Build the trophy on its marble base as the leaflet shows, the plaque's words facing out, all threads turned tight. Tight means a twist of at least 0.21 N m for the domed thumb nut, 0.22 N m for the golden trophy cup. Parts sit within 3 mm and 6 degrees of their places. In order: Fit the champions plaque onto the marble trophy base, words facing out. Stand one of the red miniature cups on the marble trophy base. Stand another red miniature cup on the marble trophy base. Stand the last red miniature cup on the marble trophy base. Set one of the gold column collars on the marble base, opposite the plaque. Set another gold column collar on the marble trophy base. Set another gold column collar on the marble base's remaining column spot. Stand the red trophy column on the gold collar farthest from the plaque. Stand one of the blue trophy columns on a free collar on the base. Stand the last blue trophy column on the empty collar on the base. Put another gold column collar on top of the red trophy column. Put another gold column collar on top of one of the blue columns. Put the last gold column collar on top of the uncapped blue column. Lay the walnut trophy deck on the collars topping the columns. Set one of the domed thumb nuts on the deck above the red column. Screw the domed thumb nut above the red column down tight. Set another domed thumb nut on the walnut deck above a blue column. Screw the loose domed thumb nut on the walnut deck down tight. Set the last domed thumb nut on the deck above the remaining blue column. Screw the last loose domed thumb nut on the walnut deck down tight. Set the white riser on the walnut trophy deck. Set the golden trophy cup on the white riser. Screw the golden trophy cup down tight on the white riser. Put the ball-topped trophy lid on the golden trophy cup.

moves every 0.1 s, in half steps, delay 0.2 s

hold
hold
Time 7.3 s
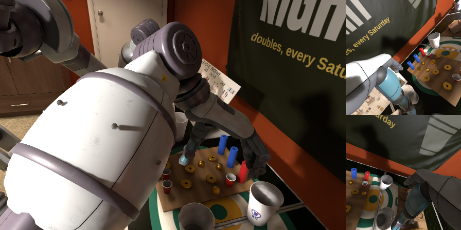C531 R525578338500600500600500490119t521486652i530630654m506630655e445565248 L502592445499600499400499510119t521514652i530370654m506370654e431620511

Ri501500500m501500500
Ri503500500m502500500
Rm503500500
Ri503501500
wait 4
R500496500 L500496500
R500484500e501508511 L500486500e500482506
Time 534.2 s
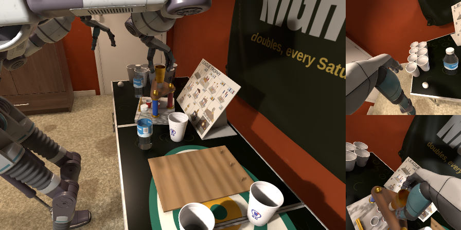C531 R485590518502600499582499557062t522517653i533599655m509600655e506497403 L392584595501600502431502428119t521514652i530370654m506370654e283589538

R502500500502426504500
R502498502502446504500e493460491
R502500502502458504500e492460503
R502498500502462504500
R502500500500462502500
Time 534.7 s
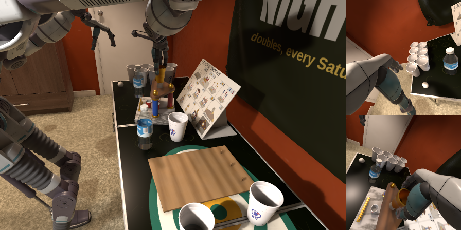C531 R484590517501600500521500598061t522517653i533599655m509599655e506488390 L392584595501600502431502427119t521514652i530370654m506370654e283589538

R502500500500466502500e490460519
R502498502500480502500
R502500502
hold
hold
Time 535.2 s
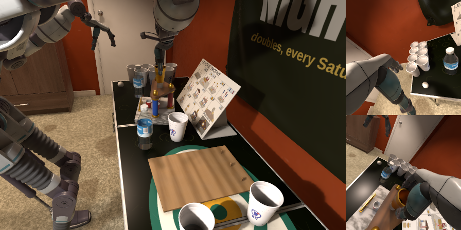C531 R485589517500600501491499600061t522517653i533599655m509599655e503478393 L392584595501600502431502427119t521514652i530370654m506370654e283589538

R500500500500496500500t500503500i500498500m500497500
R500500500502494500500t500506500i500494500m500494500
R500500500502498500500t500509500i500491500m500491500e498494502
R500500500500504500500t500510500i500494500m500495500e495484511
Rt500504500i501500500m500500499e497488506
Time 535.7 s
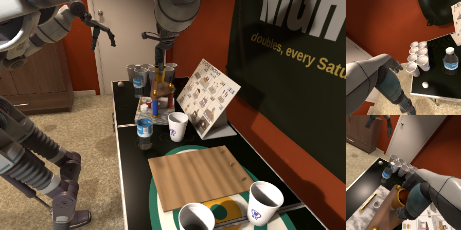C531 R485590518500600502489498599057t522519653i533597655m509596655e504480393 L392584595501600502431502427119t521514652i530370654m506370654e283589538

R498500498500504500500t500502499i500498499m500497499
R498500498500516500500t501508498i499494499m500494498e501504494
R498500500498530500500t501515497i499490499m499490498e508528483
R498500500500536500500t502516497m499490498e515558470
R500500500500538500500t502516497i499490499m499489498e517574468
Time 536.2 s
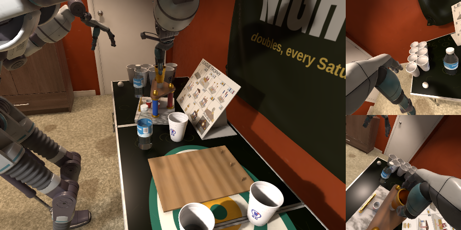C531 R485590518500600502495498600048t521524653i534593654m509594654e503478394 L392584595501600502431502427119t521514652i530370654m506370654e283589538

R500500498500540500500m500490498e515582472
R500500498500542498500e512580479
R500500500500556498500t502516497i499491498
R500500500500576500500
R498500500500592500500e500542558
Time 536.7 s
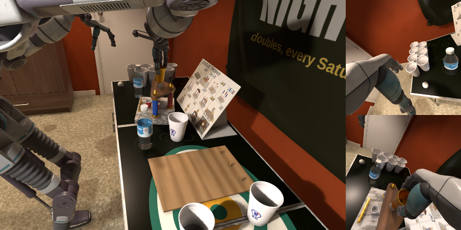C531 R485590518500600501529499596046t521525653i534592655m509593655e507496387 L392584595501600502431502427119t521514652i530370654m506370654e283589538

R498500502500604498500e495530591
R500500502498612498500
R500500502498616498500e482536620
R500500502498616498500e475522625
R500500502496616498500e469502626
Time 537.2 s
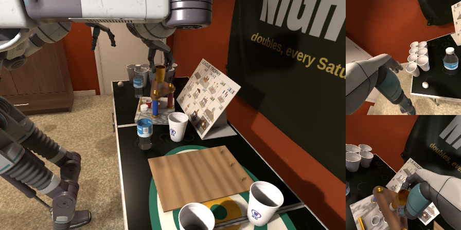C531 R485590518500600502590499543046t522525653i534591654m509592655e506508403 L392584595501600502431502427119t521514652i530370654m506370654e283589538

R500500502496618498500e466486616
R502498502496618498500e468510596
R502498502496600498500t501510499i499495500m500495499e473524569
R500498500496560500500t501502500i500499500m500499500
R500498500498524500500t501500500i500501500m500501500e492500517
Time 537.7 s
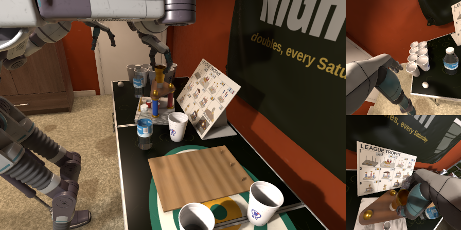C531 R485590518501600501582500443046t521524653i534591654m509592654e499511430 L392584595501600502431502427119t521514652i530370654m506370654e283589538

R500500498500502500500t501499500
R500500500500478500500i500501500m500501500e505492491
R500500500500436500500t500499500i500501500
R500500500500402498500t500496500i500504500m500504500
R498496496500386498500t500493500i500506500m500506500e524440425
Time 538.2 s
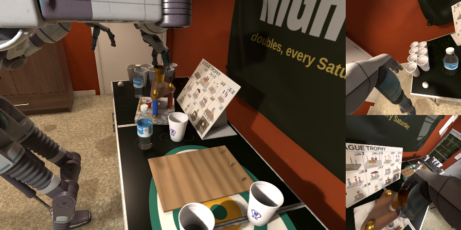C531 R485590518501600499569499427050t522522653i534593655m509593655e498512434 L392584595501600502431502427119t521514652i530370654m506370654e283589538

R497498494500384500500t500495500e528458403
R500498496502384502500t500498500m500502500
R500502496502384502500i499501500e526474379
R500498496502384502500e518468380
R500496498502386502500e510470388
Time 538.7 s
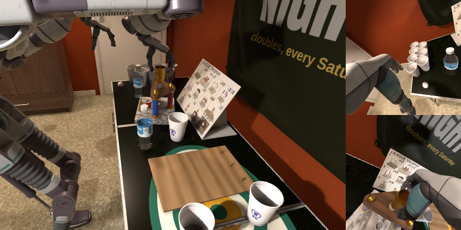C531 R485590518502600499599499515061t522517653i534599655m509599655e504502415 L392584595501600502431502427119t521514652i530370654m506370654e283589538

R502496498504396502500e504470405
R502500496502404504500
R502498498502424504500e496456460
R502498502502446504500
R502500502502458502500
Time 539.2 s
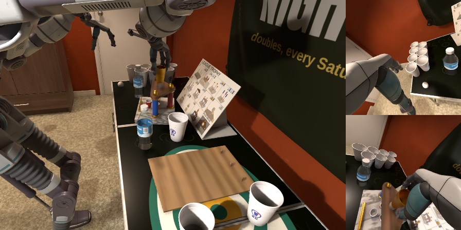C531 R484590517502600500543500590061t522517653i533599655m509599655e506492391 L392584594501600502431502427119t521514652i530370654m506370654e283589538

R502498502502460502500
R502500500500460502500
R502498500500464502500e488456523
R502498502500478502500
hold
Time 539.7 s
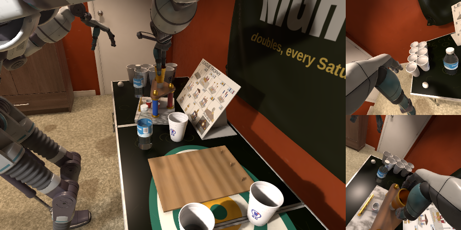C531 R485590517500600501501499600061t522517653i533599655m509599655e504481392 L392584595501600502431502427119t521514652i530370654m506370654e283589538

hold
hold
R500500500502496500500t500502500i500498500m500498500
R498500500502494500500t500506500i500495500m500494500e500500500
R498500498500498500500t500509500i500492500m500491500e498494502
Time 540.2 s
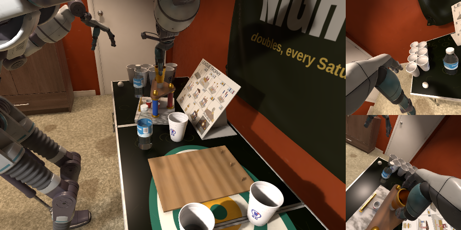C531 R485590517500600501491499600061t522517653i533599655m509599655e503479393 L392584595501600502431502427119t521514652i530370654m506370654e283589538

R500500498498504500500t500510500i500490500m500494500e496486504
Rt500504500i501500500m500500499
R500500498500504500500t500501500i500499500m500497499
R500502498500516500500t500508498i499496499m500493498e502506496
R498500500500530500500t501514497i499491498m500489497e508530483
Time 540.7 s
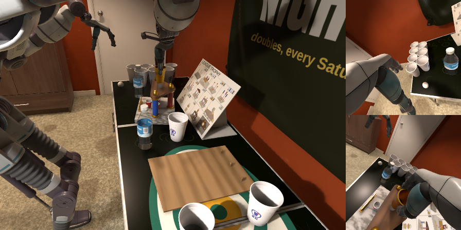C531 R485590517500600501490499600049t522524654i534593655m509594655e503478394 L392584595501600502431502427119t521514652i530370654m506370654e283589538

R498500500500538500500t501516497i499490498m500489497e515558470
R500500500500538500500t502516497m500488497e517576468
R500498500500538500500i499491499e515582470
R500500498500540498500e512582479
R500500498500558498500
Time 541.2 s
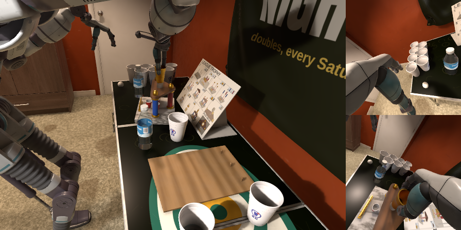C531 R484590518500600501515499599046t521525653i534592654m509593654e505487390 L392584595501600502431502427119t521514652i530370654m506370654e283589538

R498500500500576498500
R498500500500592500500e502542554
R498500500500604500500e497532585
R498500502500612498500e489530610
R500500502498616496500e483534622
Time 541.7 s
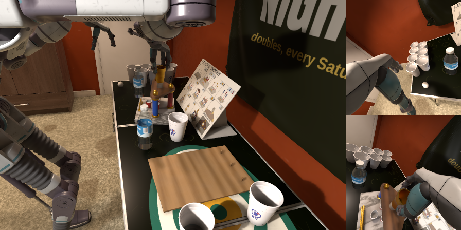C531 R484590518500600501566499575046t523525653i534592655m509593654e507504393 L392584595501600502431502427119t521514652i530370654m506370654e283589538

R500500502498618498500e477524623
R500500500496616498500t499517497m500491498e470508622
R500500500496616498500e466488614
R500500500496616498500e468510596
R500500500496600500500t500511498i499495499m500495499e473522569
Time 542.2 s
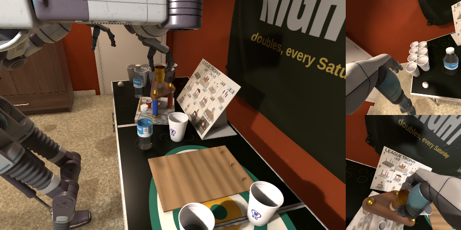C531 R485590518500600501598500482046t523524653i534591655m509591654e503511420 L392584595501600502431502427119t521514652i530370654m506370654e283589538

R500500500496560500500t501502500i500499500m500499500
R500500498498524500500t501500500i500501500m500501500e492498519
R500500498500502500500t501499500
R498500498500476500500i500501500m500501500e505496489
R500500500500434500500t500499500i500501500m500501500
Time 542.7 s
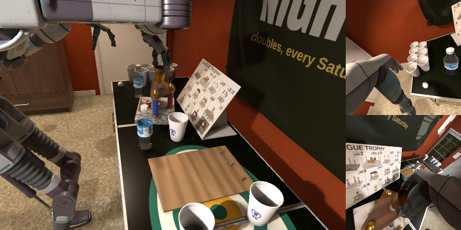C531 R485590518501600499564499423049t523523653i534592655m509592655e497513435 L392584595501600502431502427119t521514652i530370654m506370654e283589538

R500500498500402500500t500496500i500504500m500504500
R500496498500386500500t499495500i499506500m500507500e525438427
R498498496502384500500m500505500e528456405
R498498496502384500500t499498500
R500500496502384500500t499499500e524472383
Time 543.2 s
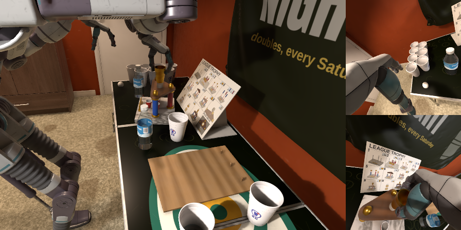C531 R485590518501600499596499474056t523519653i534596655m509597655e501505425 L392584595501600502431502427119t521514652i530370654m506370654e283589538

R502498498502382502500m500499500e518468380
R500498496502386502500e512472382
R500496496504396502500e504472405
R500498498502404504500
R502500500502424504500e496458462
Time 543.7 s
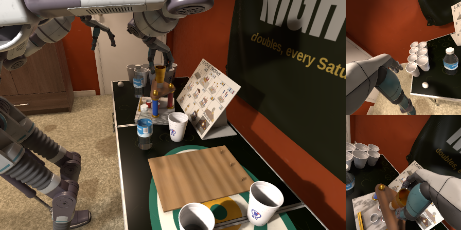C531 R484590518502600499571499570061t522517653i533599655m509599655e506496398 L392584595501600502431502427119t521514652i530370654m506370654e283589538

R504498502504446504500
R502498502502456502500
R502496500500460502500
R502498500500460502500
R502500500500464502500e488458523
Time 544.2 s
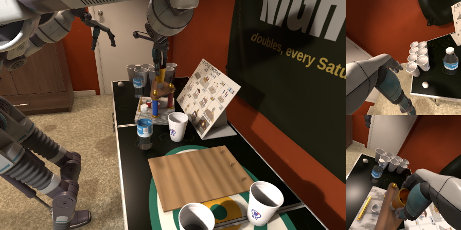C531 R484590517501600501516499599061t522517653i533599655m509599655e505486390 L392584595501600502431502427119t521514652i530370654m506370654e283589538

R502498502502478502500
hold
hold
R502500500
Rt499502500i500498500m500498500
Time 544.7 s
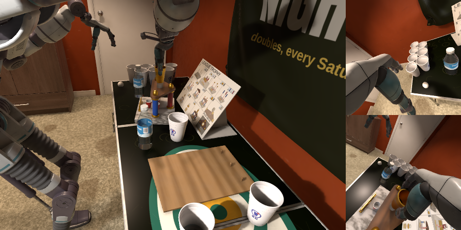C531 R484590517500600502491498600061t522517653i533599655m509599655e503479393 L392584595501600502431502427119t521514652i530370654m506370654e283589538

R500500500500496500500t499505500i500495500m500494500
R500500500500494500500t500509500i500492500m500491500e500502502
R500500500500498500500t500510500i500490500m500494500e497490508
R500500500500504500500t500504500i500495500m500500499e495482509
Rt500501500i500499500m500497499e496488504
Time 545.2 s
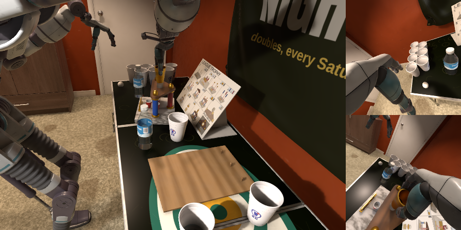C531 R485590517500600502489498599053t521521653i533595655m509595655e503479393 L392584595501600502431502427119t521514652i530370654m506370654e283589538

R500500498500504500500t501507498i499496499m499493498
R500502496498516500500t501515497i499493498m499490498e502508498
R498502498498530500500t502517496i499491498m499489497e508530485
R498500498500536500500t501516497i499490498m500489497e515558470
R498498498500538500500e517574466
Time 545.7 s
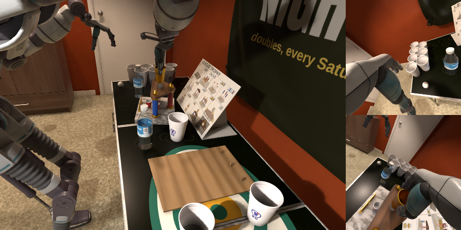C531 R485590518500600501495499600047t521525653i533592655m509593655e503477394 L392584595501600502431502427119t521514652i530370654m506370654e283589538

R500500498500538500500e515582470
R500498498500540498500
R498500498500556498500
R498500500500576498500e505548528
R498498500500594500500e502540556
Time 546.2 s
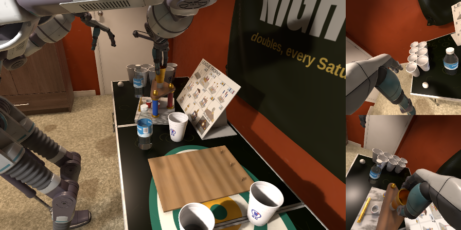C531 R485590518500600501528499596046t521526653i534592654m509593654e506494388 L392584595501600502431502427119t521514652i530370654m506370654e283589538

R500500500500606500500e497534585
R498500502500612498500e491532608
R498498502498616496500e484534620
R500500502498618498500e476544621
R500500502496618498500e470528618
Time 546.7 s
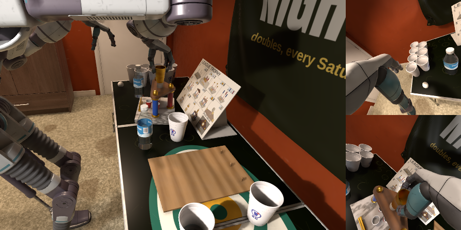C531 R484590518500600502590500543046t522525653i534592654m509592654e506505403 L392584595501600502431502427119t521514652i530370654m506370654e283589538

R500498500496616498500e465498612
R500500500496616498500e468512594
R500498500498600498500t501510498i499495499m500495499e475524567
R500498500498560498500t500502500i500499500m500499500
R500498500498524500500t500499500i500501500m500501500e492500519
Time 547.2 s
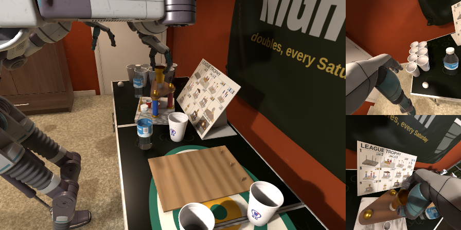C531 R485590518501600500582500443046t522525653i534591654m509591654e499511430 L392584595501600502431502427119t521514652i530370654m506370654e283589538

R500498498498502500500
R500500498498478500500t500499500i500501500m500501500e503492492
R498500500500436500500i500501500m500501500
R500498500502400500500t500497500i500504500m500504500
R498498496502386500500t500494500i500507500m500507500e526440425
